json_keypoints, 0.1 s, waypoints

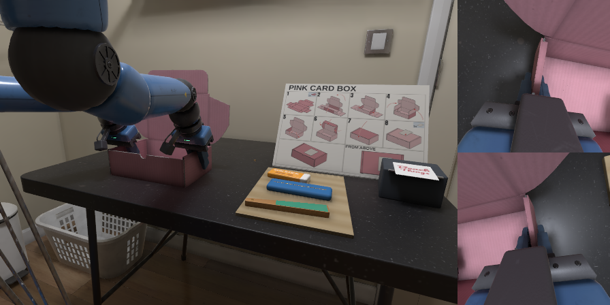R 509 -147 41, 50 3 -87, 0 -100 -3, 18. L 508 91 26, 49 0 -87, 1 -100 0, 13. Base. Camera -118 -476 259, 90 35 -26, 36 -93 1
{"right": {"points": [449.0, -150.6, 144.6, 509.1, -128.3, 41.3, 509.1, -166.5, 40.2]}, "left": {"points": [449.1, 90.3, 130.5, 507.8, 74.2, 25.8, 507.6, 107.4, 25.8]}, "base": [0.0, 0.0, 0.000]}

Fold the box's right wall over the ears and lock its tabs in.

{"right": {"points": [449.7, -150.8, 126.2, 509.7, -135.0, 22.3, 509.7, -166.4, 22.3]}, "left": {"points": [448.9, 90.3, 127.2, 508.4, 76.5, 22.8, 508.3, 106.1, 23.1]}, "base": [0.0, -0.1, -0.001]}
